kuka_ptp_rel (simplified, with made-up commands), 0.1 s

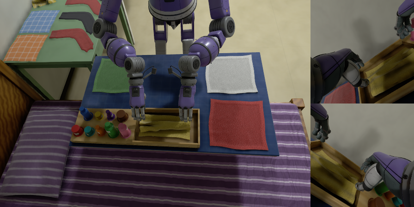R joints 59 26 -54 84 12 -58 50, 612 -101 115, 21 1 -98, 98 5 21, 45, tips 15 17 124, 21 77 125, 4 77 125, -13 77 121. L joints 50 15 -37 84 4 -61 36, 612 87 115, 21 -1 -98, -98 5 -21, 45, tips 15 -17 124, 21 -77 126, 4 -77 125, -13 -78 122. Torso joints 497. Base. Camera 1073 119 992, -50 -16 -85, -9 99 -13

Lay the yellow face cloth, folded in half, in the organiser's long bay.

R: GRIP(45.1)
L: PTP_REL {A1 -0.03, A2 -0.05, A3 -0.01, A4 0.18, A5 -0.08, A6 -0.18, A7 0.04}
L: GRIP(44.7)
